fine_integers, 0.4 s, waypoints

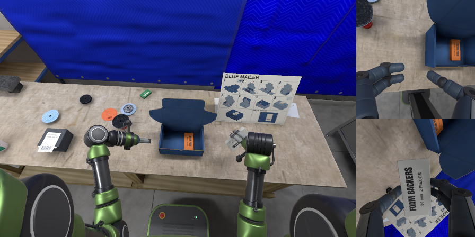R 450 -267 1082, 64 16 -75, 45 71 54, 51, tips 0 -34 145, 12 35 147, -12 34 147. L 432 205 1054, 36 -21 -91, -8 -98 19, 40, tips 0 29 130, 12 -28 131, -12 -28 131. Base. Head 3 57. Camera 102 4 1792, 54 3 -84, 5 -100 0
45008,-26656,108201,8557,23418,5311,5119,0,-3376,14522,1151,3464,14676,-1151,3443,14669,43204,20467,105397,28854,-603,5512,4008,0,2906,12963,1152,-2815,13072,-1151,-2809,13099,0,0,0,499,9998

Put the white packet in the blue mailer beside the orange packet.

46283,-18336,109997,14727,17410,8481,3661,0,-2294,14343,1152,2597,14563,-1152,2471,14537,43173,20473,105411,28853,-604,5516,3983,0,2872,12999,1151,-2858,13115,-1152,-2845,13141,1,-6,1,504,9998
